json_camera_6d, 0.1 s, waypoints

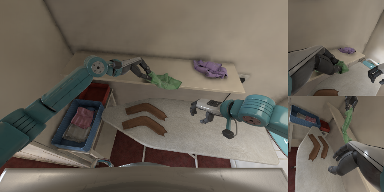R 235 91 557, 0 58 81, -58 -66 47, 31, tips 15 24 125, 21 70 126, 4 70 126. L 27 -82 546, 76 55 35, -36 80 -48, 0, tips 15 -40 124, 21 -48 125, 4 -46 125. Base. Head 0 54. Camera 1698, 0 -58 -81
{"right": {"position": [0.235, 0.091, 0.557], "rotation": [-0.815, 0.470, -0.338, -0.579, -0.664, 0.472], "gripper": 0.031, "thumb": [0.015, 0.024, 0.125], "index": [0.021, 0.070, 0.126], "middle": [0.004, 0.070, 0.126]}, "left": {"position": [0.027, -0.082, 0.546], "rotation": [0.544, -0.237, -0.805, -0.364, 0.797, -0.481], "gripper": 0.000, "thumb": [0.015, -0.040, 0.124], "index": [0.021, -0.048, 0.125], "middle": [0.004, -0.046, 0.125]}, "base": [0.000, 0.000, 0.000], "head": [-0.001, 0.950]}

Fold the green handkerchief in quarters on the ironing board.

{"right": {"position": [0.235, 0.091, 0.557], "rotation": [-0.815, 0.470, -0.338, -0.579, -0.664, 0.472], "gripper": 0.031, "thumb": [0.015, 0.024, 0.125], "index": [0.021, 0.069, 0.125], "middle": [0.004, 0.071, 0.126]}, "left": {"position": [0.017, -0.070, 0.533], "rotation": [0.646, -0.115, -0.754, -0.405, 0.786, -0.467], "gripper": 0.000, "thumb": [0.019, -0.071, 0.108], "index": [0.018, -0.027, 0.113], "middle": [0.005, -0.037, 0.119]}, "base": [0.000, 0.000, 0.000], "head": [-0.004, 0.950]}
